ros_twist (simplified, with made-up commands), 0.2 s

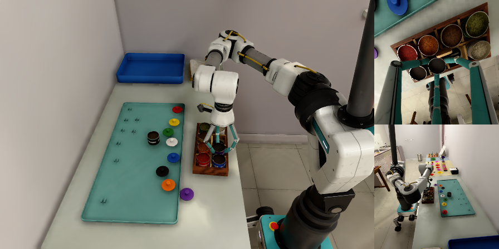R 378 -159 51, -2 -1 -100, -82 -57 2, 42, tips 0 -26 198, 25 14 199, -23 14 199. Base. Camera 482 488 753, 2 -74 -67, -100 -3 0

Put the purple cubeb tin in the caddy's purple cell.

twist: {linear: {x: 0.000, y: 0.000, z: 0.000}, angular: {x: 0.00, y: 0.00, z: 0.00}}
gripper: {position: 0.027}
thumb: {thumb_x: 0.000, thumb_y: -0.023, thumb_z: 0.007}
index: {index_x: 0.026, index_y: 0.018, index_z: 0.010}
middle: {middle_x: -0.026, middle_y: 0.019, middle_z: 0.011}
cmd_vel: {linear: {x: 0.000, y: 0.000}, angular: {z: 0.00}}
